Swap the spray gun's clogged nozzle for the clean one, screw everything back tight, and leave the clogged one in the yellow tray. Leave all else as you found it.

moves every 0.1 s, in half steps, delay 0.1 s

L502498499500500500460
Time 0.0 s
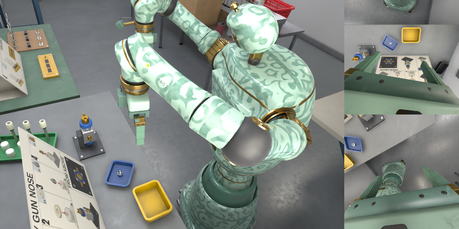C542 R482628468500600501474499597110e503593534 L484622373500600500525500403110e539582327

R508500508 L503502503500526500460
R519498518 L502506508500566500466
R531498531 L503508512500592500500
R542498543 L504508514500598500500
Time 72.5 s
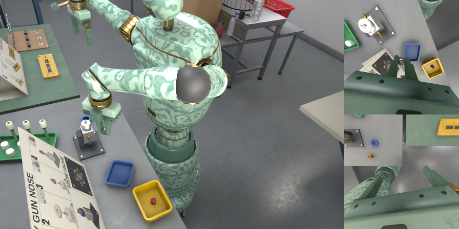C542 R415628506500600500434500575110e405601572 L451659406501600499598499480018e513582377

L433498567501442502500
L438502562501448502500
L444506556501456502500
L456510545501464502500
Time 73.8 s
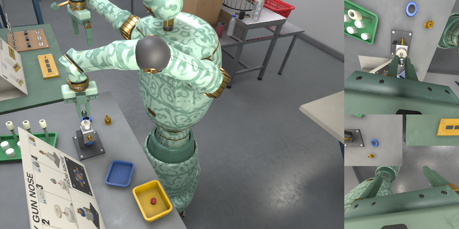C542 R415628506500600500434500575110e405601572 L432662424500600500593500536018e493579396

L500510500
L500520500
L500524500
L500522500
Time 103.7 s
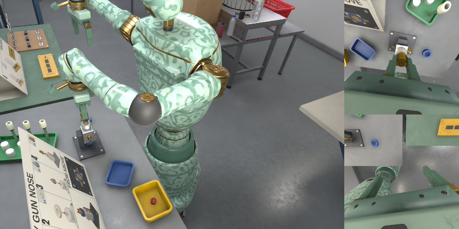C542 R415628506500600500434500575110e405601572 L431663424500600500458500591026e490614381

L502518501
L502512499
L502512499
hold
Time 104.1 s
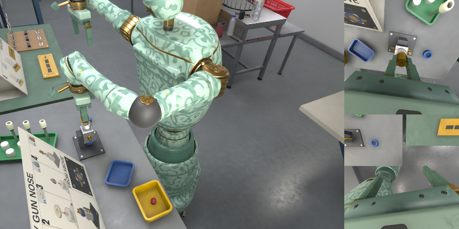C542 R415628506500600500434500575110e405601572 L431664424499600499458500591026e490615381

hold
L502506499
L502498499
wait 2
L502504499
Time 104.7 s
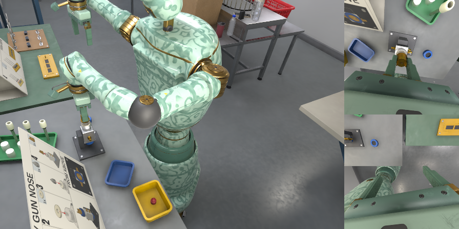C542 R415628506500600500434500575110e405601572 L431665424500600500458500591026e490615381

L502510499
L500510500
hold
hold
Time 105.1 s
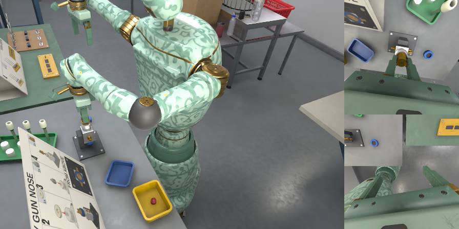C542 R415628506500600500434500575110e405601572 L431666424500600500458500591026e490616381

hold
L502502499
L500506500
L500508500
L501506502
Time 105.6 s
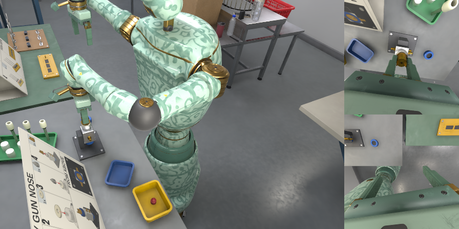C542 R415628506500600500434500575110e405601572 L431667424500600500458500591026e490617381

L502504501
hold
hold
L500504500499500498518
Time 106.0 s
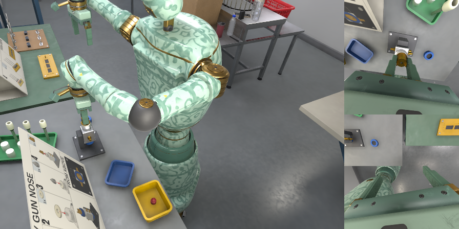C542 R415628506500600500434500575110e405601572 L431668424499600500458500591026e490617381

hold
L500502500
hold
L502494501
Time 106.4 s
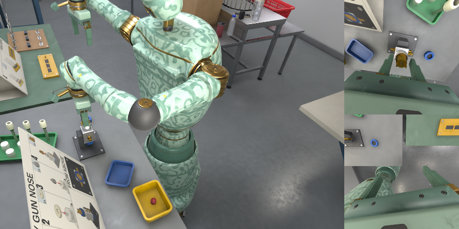C542 R415628506500600500434500575110e405601572 L431668424500600500458500591044e489617381

L502482501501494502500
L500466500501486502500
L499452504500474500500
L497446513500462500520
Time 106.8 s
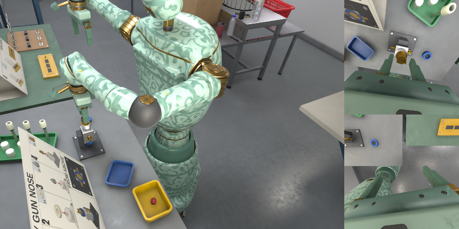C542 R415628506500600500434500575110e405601572 L431662424500600500448500586044e490612381

L490458534500454500500
L482472558502450499500
L475484579502442499500
L472494590500434500500
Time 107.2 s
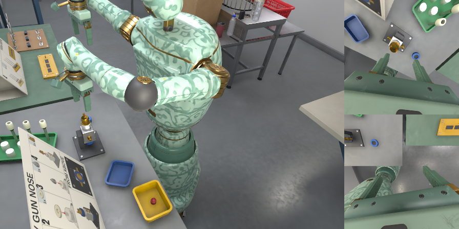C542 R415628506500600500434500575110e405601572 L427655436500600500420500560064e484602390

L473512588500434500500
L477534578500436500500
L479560561501434502500
L484580548501430502500
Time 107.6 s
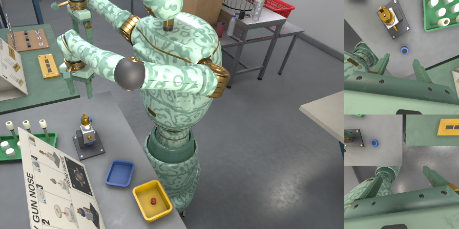C542 R415628506500600500434500575110e405601572 L422662452500600499401501514064e476600405

L491592536501430502500
L494594524501432502500
L497588513501438502500
L500576506502448501500
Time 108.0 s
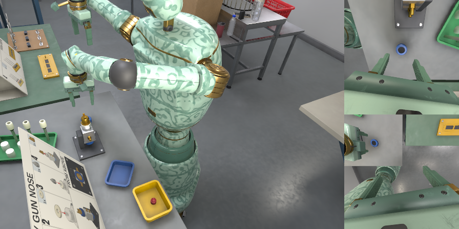C542 R415628506500600500434500575110e405601572 L420682458500600499407500464064e472607412

L501562504502458499500
L501548502500466500500e495532503
L501532502501476502500e496528499
L502520499501486502500
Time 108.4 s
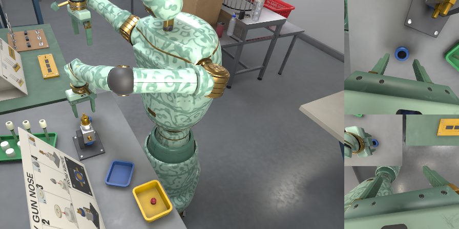C542 R415628506500600500434500575110e405601572 L420693459500600500420500441064e470613413

L501510498500494500500
hold
L501500502
hold
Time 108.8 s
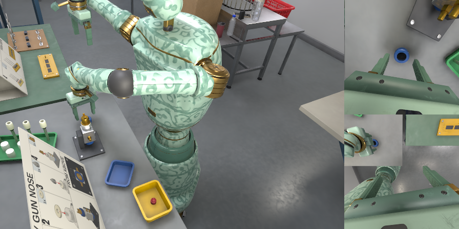C542 R415628506500600500434500575110e405601572 L420694459500600500421500438064e470614413

hold
hold
L502512499
L502524499
L502526499
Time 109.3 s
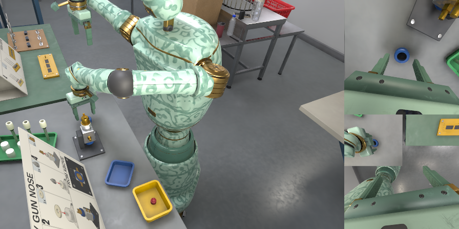C542 R415628506500600500434500575110e405601572 L420696459500600500421500438064e470616413

L502522499e499522498
L502518499e499528496
L501512498e499522496
L500506500e499510498
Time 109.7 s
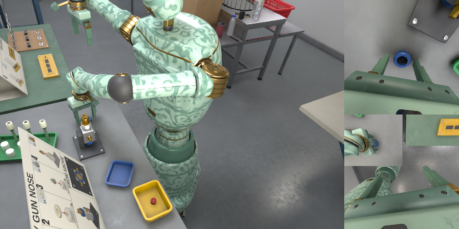C542 R415628506500600500434500575110e405601572 L420701459500600500421500439064e470621412

Le500502500
L501498502500500500460
L502498499500500500460
L502500499500500500460
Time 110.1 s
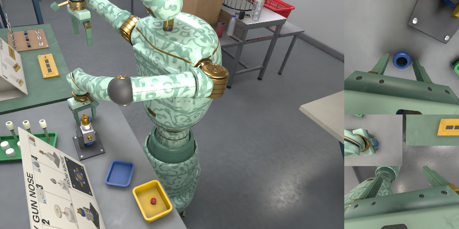C542 R415628506500600500434500575110e405601572 L420701459500600500421500438044e470621412

L500500500500500500490
L500500500500500500490
L500500500500500500490
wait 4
L502480501500492500500
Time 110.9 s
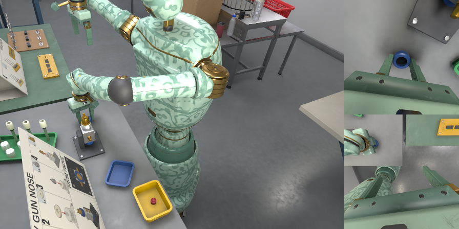C542 R415628506500600500434500575110e405601572 L420701458500600500421500438044e470621412

L502458499500478500500
L501436498498448501500
L501420498500418500500
L501410498500402500500e514432496
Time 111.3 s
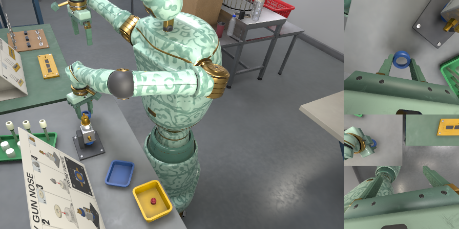C542 R415628506500600500434500575110e405601572 L420689458500600500449500414044e471610412

L504410493500396500500e514444492
L505410488500396500500e518442491
L506410484502396499500e520444489
L508412475502396499500e526446483
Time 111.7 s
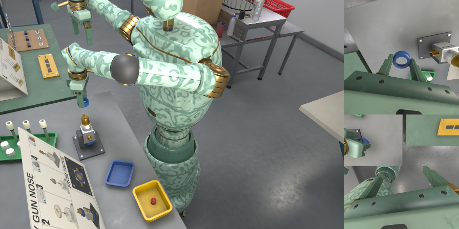C542 R415628506500600500434500575110e405601572 L421669456499600500524500403044e475597410

L512416466499396498500e531450477
L518430450499398498500e532454473
L521444437500396500500
L526468425500396500500
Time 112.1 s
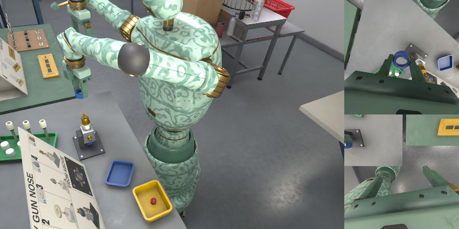C542 R415628506500600500434500575110e405601572 L424654446499600500586500448044e483586404

L528488416500396500500
L528506416502400499500
L526516425502406499500
L519526445499420498500
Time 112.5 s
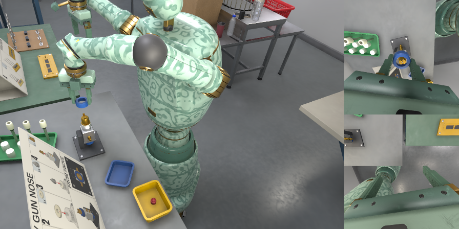C542 R415628506500600500434500575110e405601572 L430655428499600501598500521044e493578397

L510534468499436498500
L505530488498454501500
L501520498498472501500
L502510499500488500500
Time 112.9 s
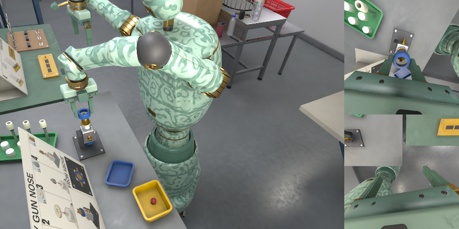C542 R415628506500600500434500575110e405601572 L431661424500600500584500555044e493577398

hold
hold
hold
hold
L501510502
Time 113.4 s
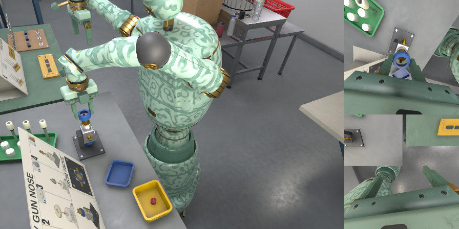C542 R415628506500600500434500575110e405601572 L431661424500600500583500556044e493577398

L501520502
L501524502
L500520500
L502516499
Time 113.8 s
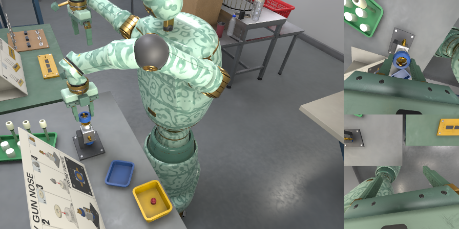C542 R415628506500600500434500575110e405601572 L431665424500600500583500556044e491579398

L502512499
hold
L501502502
hold
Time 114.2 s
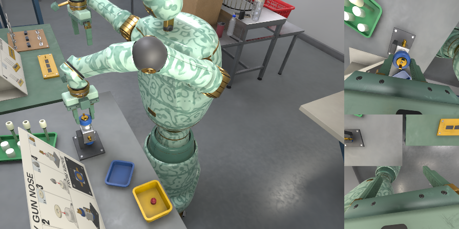C542 R415628506500600500434500575110e405601572 L431668424500600500583500556044e491580398

hold
L502506499
L502516499
L500516500
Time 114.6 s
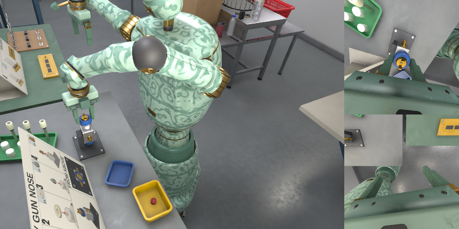C542 R415628506500600500434500575110e405601572 L432669424500600500583500556044e490581398

L500512500
hold
hold
hold
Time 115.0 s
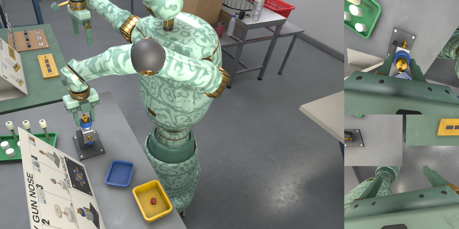C542 R415628506500600500434500575110e405601572 L431671424500600500583500556044e490581398

L501504502500546500500
L500504500500592500500e501530471
L500504500500610500500
L500502500500610500500
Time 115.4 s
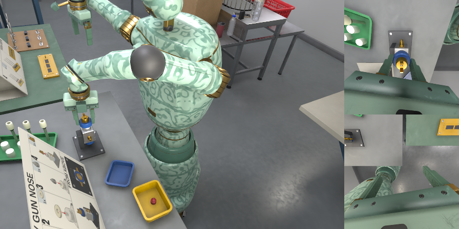C542 R415628506500600500434500575110e405601572 L431671424500600500600500505044e490586393

L500502500500610500500
L498502501500612500500
L498502501500612500500
L498502501500612500500
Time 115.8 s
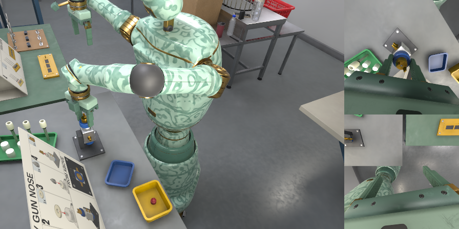C542 R415628506500600500434500575110e405601572 L432671424500600500571500430044e490596387

L498502501500612500500
L498502501500610500500
L499502502500610500500
L499502502500612500500
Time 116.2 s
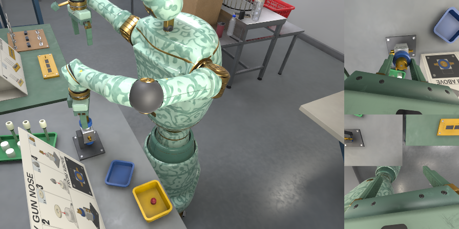C542 R415628506500600500434500575110e405601572 L432671424500600500497500400044e490605383

L499502502500612500500
L499502502500612500500
L499502502500612500500
L499502502500612500500
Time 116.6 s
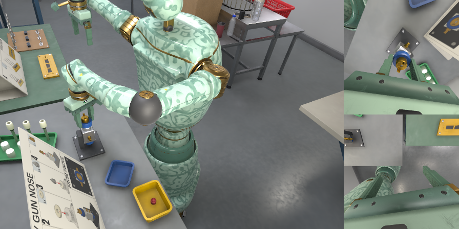C542 R415628506500600500434500575110e405601572 L432671424500600500424500435044e490614381

L501502502500612500500
L501502502500612500500
L501502502500612500500
L501502502500610500500
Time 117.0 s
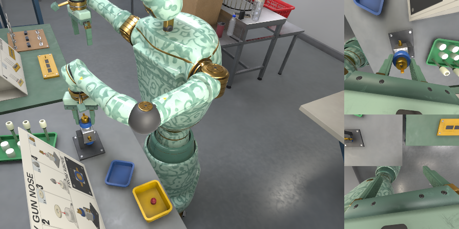C542 R415628506500600500434500575110e405601572 L432671424500600500401500512044e490622380

L501502502500612500500
L501502502500612500500e496548509
L501502502500610500500
L501502502498612501500
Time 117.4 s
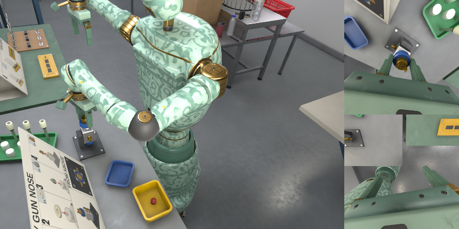C542 R415628506500600500434500575110e405601572 L432671424500600500441500581044e489631382

L501502502498614501500
L501502502500612500500
L501502502500612500500
L501502502498612501500e498516507
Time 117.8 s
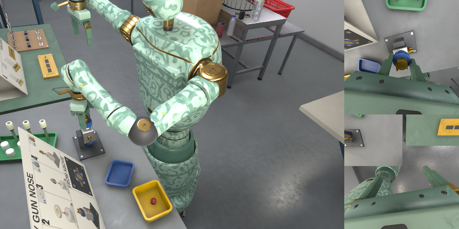C542 R415628506500600500434500575110e405601572 L432671424500600500521500598044e488638384

L501502502498612501500e498500501
L501502502498612501500e498500501
L501502502498612501500
L501500502498604501500
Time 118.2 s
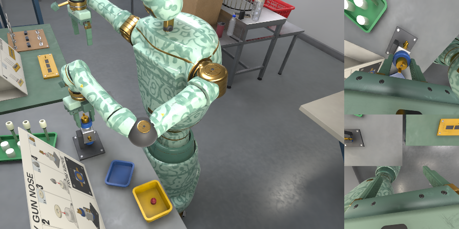C542 R415628506500600500434500575110e405601572 L432671424500600500586500551044e488639385

L501500502498566501500
hold
L501500502500506500500
hold
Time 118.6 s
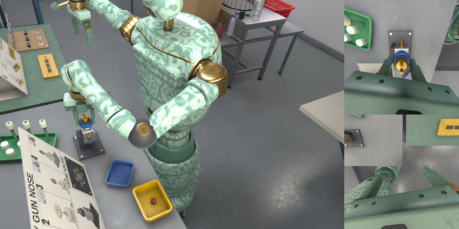C542 R415628506500600500434500575110e405601572 L432671424500600500597500524044e488641386

hold
L501500502500500500512
hold
hold
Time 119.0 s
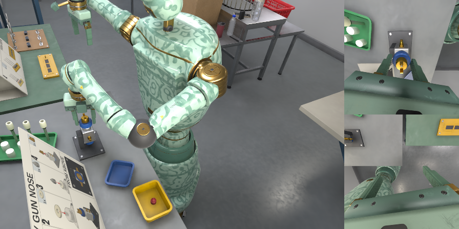C542 R415628506500600500434500575110e405601572 L432671425500600500597500523056e488641386

hold
L502500499500492500500
L502500499500454500500
L500498500500416500500
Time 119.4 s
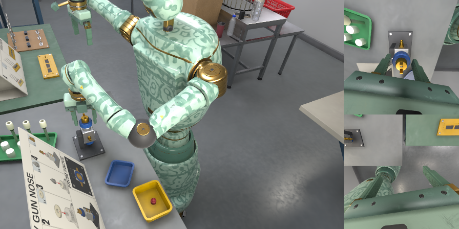C542 R415628506500600500434500575110e405601572 L432671425500600500593500537056e488640385

L500498500501398502500
L501498498501392502500
L502498499500392500500
L500498500500394500500
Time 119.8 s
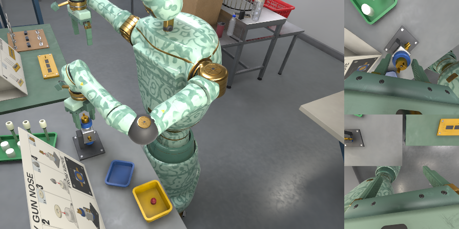C542 R415628506500600500434500575110e405601572 L432671424500600500539500592056e489631382

L500498500501394502500e502468493
L501498502501394502500
L502500501502392499500
L502500499502394499500
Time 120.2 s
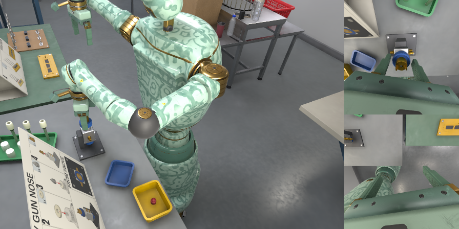C542 R415628506500600500434500575110e405601572 L432672424500600500460500592056e489623381

L500498500500394500500
L500498500500394500500
L500498500500392500500
L502498499500392500500
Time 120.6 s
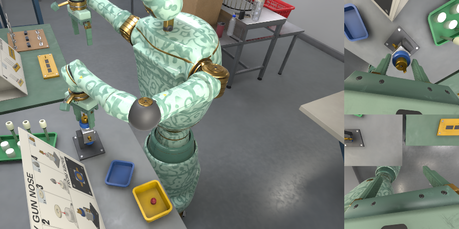C542 R415628506500600500434500575110e405601572 L431672424500600500406500535056e490614381

L502498501500394500500
L501498502500394500500
L500498500500394500500
L500498500501392502500
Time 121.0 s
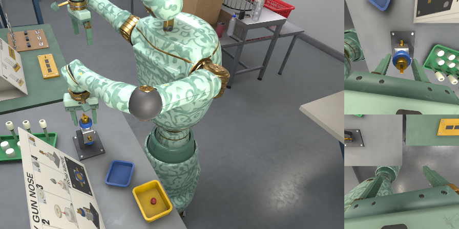C542 R415628506500600500434500575110e405601572 L431672424500600500410500456056e490606383

L502498501500394500500
L502498501500394500500
L500498500500394500500
L500498500500394500500
